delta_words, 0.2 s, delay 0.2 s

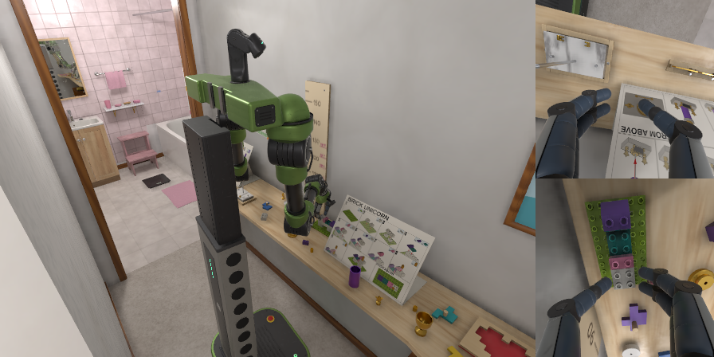R 245 959 1341, -3 100 -3, -78 -4 -62, 36, tips 0 -27 145, 12 27 147, -12 26 147. L -273 871 1797, 0 100 0, -70 0 71, 37, tips 0 28 146, 12 -27 147, -12 -27 146. Base. Camera 1893, -2 47 88, 100 5 0

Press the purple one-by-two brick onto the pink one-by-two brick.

R left 39 up 18 near 55 cw 23 tipright 1 open 8t500496500i500503500m500504500 L right 0 open 1t500500500i500500500m500500500 B500500500
